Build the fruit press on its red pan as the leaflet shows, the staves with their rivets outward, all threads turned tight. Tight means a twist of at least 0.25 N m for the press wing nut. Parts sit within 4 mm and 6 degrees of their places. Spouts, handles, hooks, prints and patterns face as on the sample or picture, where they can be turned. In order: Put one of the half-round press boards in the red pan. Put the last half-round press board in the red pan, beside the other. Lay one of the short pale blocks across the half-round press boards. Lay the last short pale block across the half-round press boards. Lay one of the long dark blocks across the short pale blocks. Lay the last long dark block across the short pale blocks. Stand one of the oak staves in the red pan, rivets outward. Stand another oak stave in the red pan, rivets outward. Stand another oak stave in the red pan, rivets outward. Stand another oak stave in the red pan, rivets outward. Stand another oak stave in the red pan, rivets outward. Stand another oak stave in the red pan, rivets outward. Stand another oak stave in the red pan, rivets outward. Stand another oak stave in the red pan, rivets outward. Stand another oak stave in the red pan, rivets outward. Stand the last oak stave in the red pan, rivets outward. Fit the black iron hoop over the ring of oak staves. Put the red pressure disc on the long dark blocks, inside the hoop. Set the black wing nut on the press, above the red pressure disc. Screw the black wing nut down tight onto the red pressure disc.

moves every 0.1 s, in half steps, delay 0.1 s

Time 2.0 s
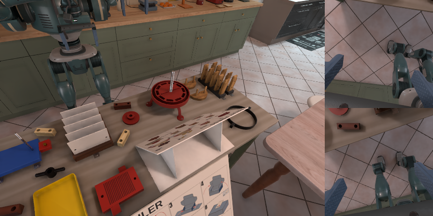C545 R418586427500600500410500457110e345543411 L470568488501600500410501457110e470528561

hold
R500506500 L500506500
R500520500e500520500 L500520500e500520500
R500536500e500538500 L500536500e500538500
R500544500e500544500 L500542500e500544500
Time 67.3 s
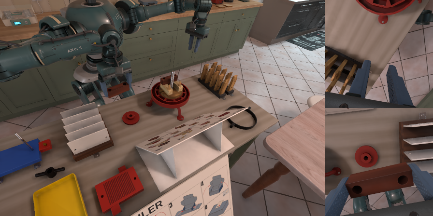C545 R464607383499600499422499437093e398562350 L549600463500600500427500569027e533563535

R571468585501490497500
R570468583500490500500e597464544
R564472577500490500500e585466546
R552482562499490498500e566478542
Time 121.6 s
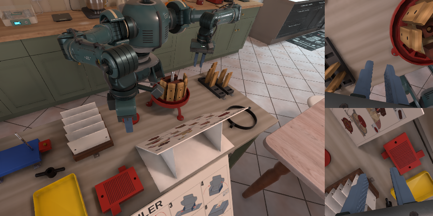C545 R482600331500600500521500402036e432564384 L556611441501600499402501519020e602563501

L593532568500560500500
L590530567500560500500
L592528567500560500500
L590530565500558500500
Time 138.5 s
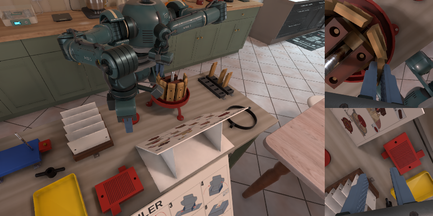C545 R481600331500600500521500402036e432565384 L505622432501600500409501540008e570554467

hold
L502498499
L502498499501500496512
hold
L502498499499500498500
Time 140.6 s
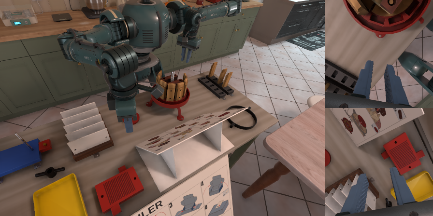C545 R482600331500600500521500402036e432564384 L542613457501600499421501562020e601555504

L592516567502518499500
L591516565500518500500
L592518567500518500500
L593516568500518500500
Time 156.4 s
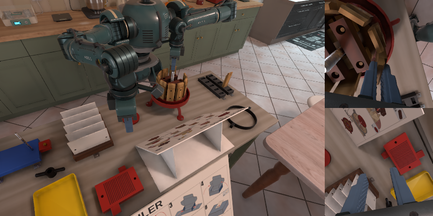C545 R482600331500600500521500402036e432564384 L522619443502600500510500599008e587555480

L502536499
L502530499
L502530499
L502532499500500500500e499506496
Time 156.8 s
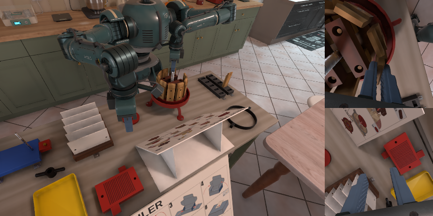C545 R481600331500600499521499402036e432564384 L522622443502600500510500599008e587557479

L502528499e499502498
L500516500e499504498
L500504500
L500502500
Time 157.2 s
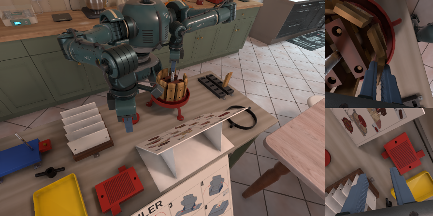C545 R481600331500600500521500402036e432565384 L522622443502600500510500599008e587557479

hold
hold
hold
L500500500
L500498500500500500512
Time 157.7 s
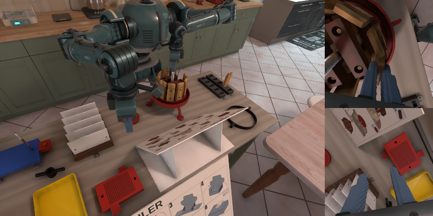C545 R482600331500600500521500402036e432564384 L522622443502600500510500599008e587557479

hold
hold
hold
L502496499
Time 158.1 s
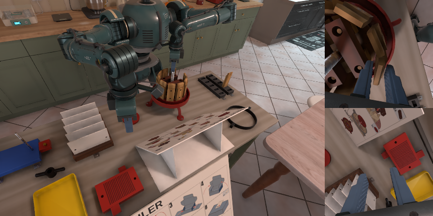C545 R482600331500600500521500402036e432564384 L522622443502600500510500599020e587557479

L500480500
L500462500
L505446502
L517440505500496500500
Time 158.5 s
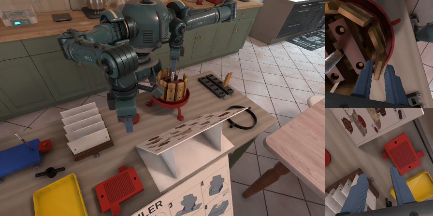C545 R482600331500600500521500402036e432564384 L522618443502600500510500599020e586555480

L540456511500492500500
L564480519500488500500e540492558
L588500526500484500500e553506575
L600512530500482500500e556518584
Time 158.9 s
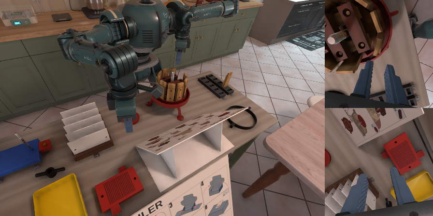C545 R481600331500600500521500402036e432565384 L530609445502600500505500600020e591551488

L605518530501480502500e553526587
L606520530500480500500e545526588
L606520530500480500500e536528587
L605520530500480500500e529528585
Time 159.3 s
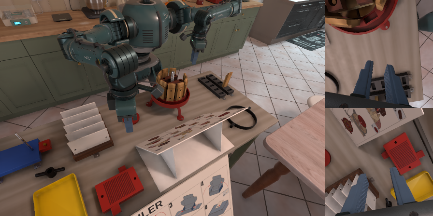C545 R482600331500600500521500402036e432564384 L552612450501600500491501600020e603556506

L603518531500480500500
L605518530500480500500
L605520530502480499500
L605520530502480499500
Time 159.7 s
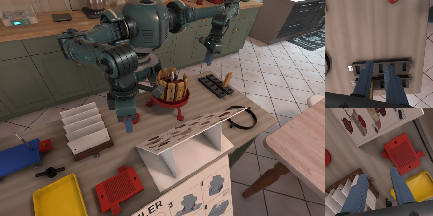C545 R482600331500600500521500402036e432564384 L574616456500600499476501597020e608562524

L605520530500480500500e501520557
L605518530500480500500e499514556
L605518532499480498500e497514546
L602520529499480498500e498514535
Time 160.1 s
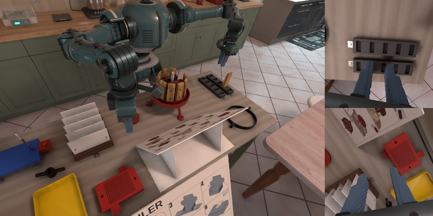C545 R482600331500600500521500402036e432565384 L596620462499600500462500593020e609567537

L584530525502484499500
L564538519502488499500
L538544512
L517540505499498498500
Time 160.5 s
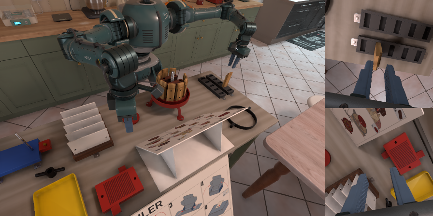C545 R482600331500600500521500402036e432564384 L614626467499600500452499587020e609570542

L504524501
hold
L497500499
hold
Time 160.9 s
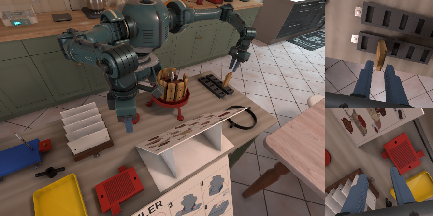C545 R482600331500600500521500402036e432564384 L617631468500600500451500587020e609572543

L500502500
L498518501499498498500
L497536503
L497546503499498498500
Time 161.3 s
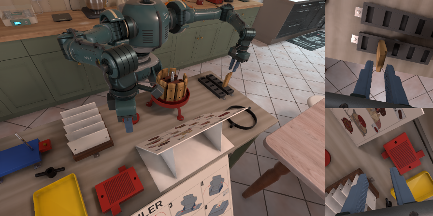C545 R482600331500600500521500402036e432564384 L616632467501600500450501587020e609573543

L498542501500498500480
L498526501500500500500
hold
hold
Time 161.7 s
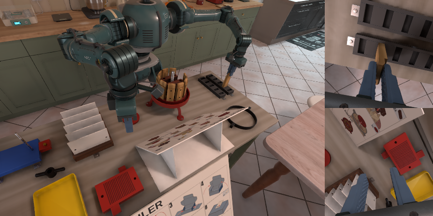C545 R482600331500600500521500402036e432564384 L616640468501600500450501586009e609575543

L500498500
L500480500
L497458499500502500500
L480436492500508500500e499476496
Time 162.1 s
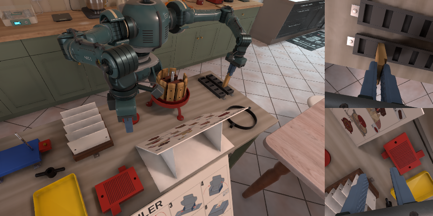C545 R482600331500600500521500402036e432564384 L616639468501600500450501586008e609575543

L460426485500518500500e498468490
L434436475500530500500
L412454468501540502500
L398466465501546502500
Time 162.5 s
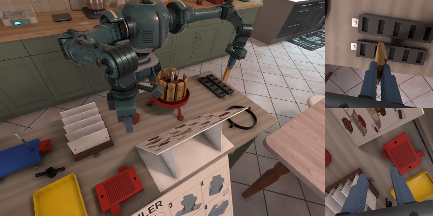C545 R481600331500600500521500402036e432565384 L608625465501600499461501592008e609570541

L395470463501548502500
L395470462501548502500
L393470462501550502500e496474429
L393472464499548503500e489466429
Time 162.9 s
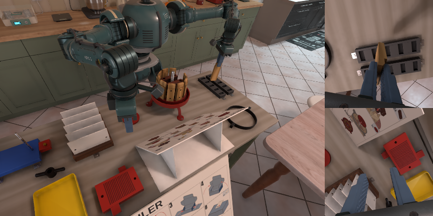C545 R482600331500600500521500402036e432565384 L586619458501600500495500600008e609566530

L395472463498548501500e485470424
L395472463498548501500e480476416
L395472462501548502500e474476411
L393472462501548502500e465472410
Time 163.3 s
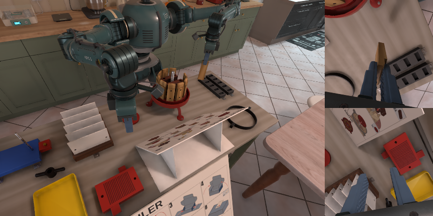C545 R482600331500600500521500402036e432564384 L564613451501600500530500595008e606560514

L397472463499546503500
L410480469499540503500
L430492476499532503500
L457512486498518501500
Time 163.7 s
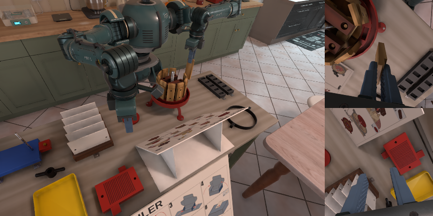C545 R481600331500600500521500402036e432565384 L542608444500600500559500580008e598555496

L480526492500508500500
L495522498
L500508500
hold
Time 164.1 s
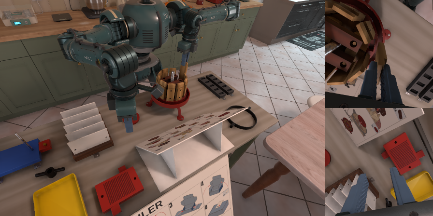C545 R482600331500600500521500402036e432565384 L536611442500600501567500575008e595557490

hold
L490506491497502499500
L481514482
L480518480499500498500
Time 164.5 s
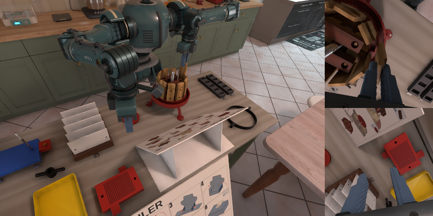C545 R482600331500600500521500402036e432564384 L535612441500600499567500574008e594557489

L486520484499500498500
L493522492e491502488
L497524499
L500526500
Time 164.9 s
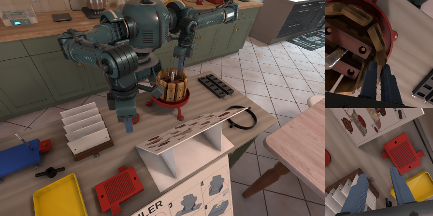C545 R482600331500600500521500402036e432565384 L532616439501600499567500574008e592558485

L500530500
L499534498
L499534498
L500530500
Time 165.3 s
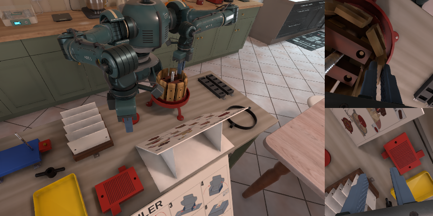C545 R482600331500600500521500402036e432565384 L532622438501600499567500574008e592560484

L502530499500500500500
L502532499
L502530499
L500516500
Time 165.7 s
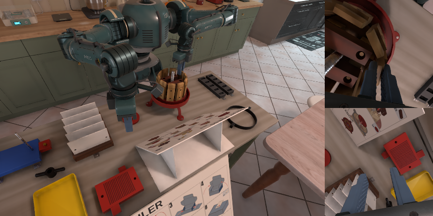C545 R481600331500600499521499402036e432565384 L532622438502600499567500574008e592561484

L500504500
L500500500
hold
hold
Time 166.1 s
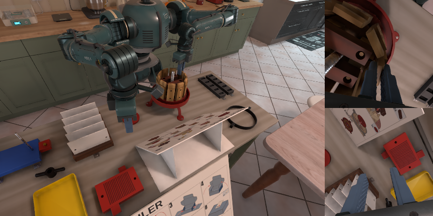C545 R482600331500600500521500402036e432565384 L532622438502600499567499574008e592561484

hold
L500500500500500500512
hold
hold
hold
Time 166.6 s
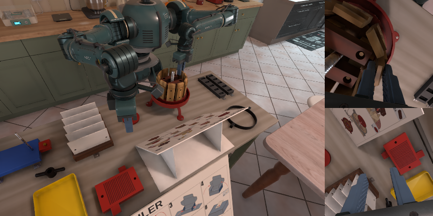C545 R482600331500600500521500402036e432565384 L532622438502600499567499574018e592561484

L500498500
L500480500
L502458499e499474509
L506436498500496500500e498464513
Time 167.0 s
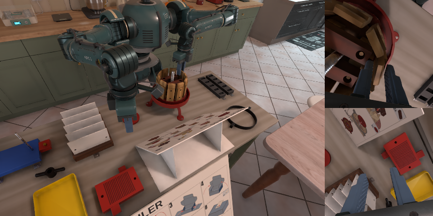C545 R482600331500600500521500402036e432565384 L532621438502600499567499574020e592561484

L518426496500490500516e500464519
L542442487501472502500e510476526
L569472479501456502500e518492532
L589508474500444500500e524510532
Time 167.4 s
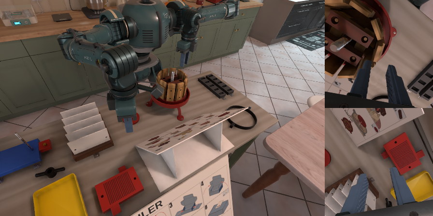C545 R481600331500600500521500402036e432564384 L536607437501600499560500580030e592554488

L598532471500440500500e525520529
L596552472500440500500e523528523
L594564472500440500500e519530518
L592570473500442500500
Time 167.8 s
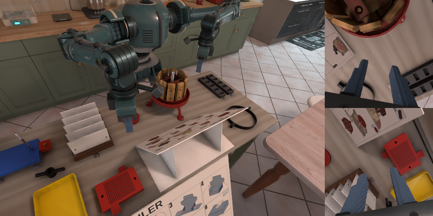C545 R482600331500600500521500402036e432564384 L556612431501600499521500598036e597557494

L590566474500442500500
L590566474500442500500
L590566474500442500500
L590568474502442499500
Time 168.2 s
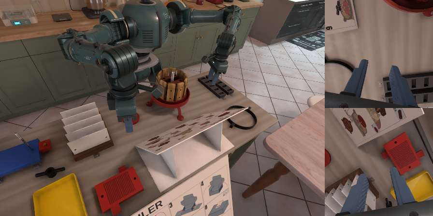C545 R482600331500600500521500402036e432565384 L575626425500600500479500598036e600565496

L590568474501442497500e496532484
L588566472499444498500e493530481
L588566472499446498500
L573576478500454500500
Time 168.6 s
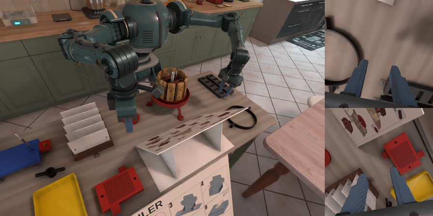C545 R482600331500600500521500402036e432564384 L594640418500600500440500580036e600573492

L554582485500466500500
L531574491499480498500
L509552497
L499528498
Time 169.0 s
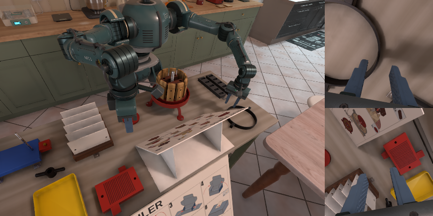C545 R482600331500600500521500402036e432564384 L606656415500600500421500562036e597583487

hold
hold
hold
L497518499
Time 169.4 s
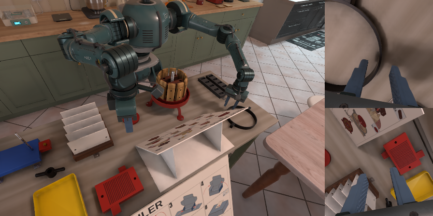C545 R482600331500600500521500402036e432564384 L606660414500600500421500562036e596585487

L497534497
L497542499
L497536499500498500464
L498522501
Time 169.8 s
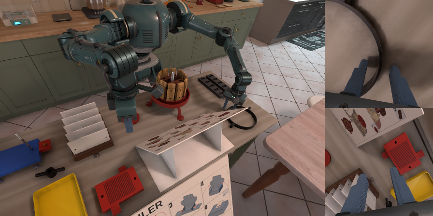C545 R482600331500600500521500402036e432564384 L606666414500600500421500562036e595589486

L500508500
hold
hold
hold
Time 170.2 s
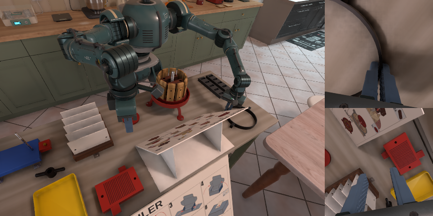C545 R482600331500600500521500402036e432564384 L605668414500600500421500561003e595590485

hold
hold
L501500502501500502500e499492498
L496494508501506502500
L489490517501512502500
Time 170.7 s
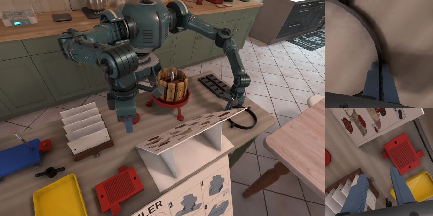C545 R482600331500600500521500402036e432564384 L605668414500600500421501561003e595590485

L476490532500522500500
L465494545499534498500
L463494552497540499500
L462494554498540501500
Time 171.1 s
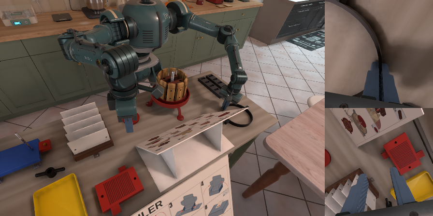C545 R482600331500600500521500402036e432565384 L601667421500600501432499573003e599587491

L462496554500538500500
L465498551499536498500e517484536
L475502537497526499500
L484504521498516501500
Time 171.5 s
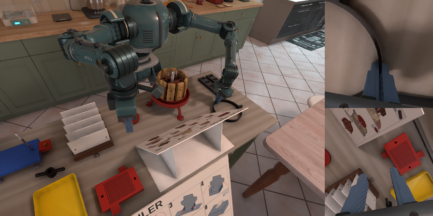C545 R482600331500600500521500402036e432565384 L593667432500600501456499590003e604584501

L495504508
hold
hold
L500500500500500500500
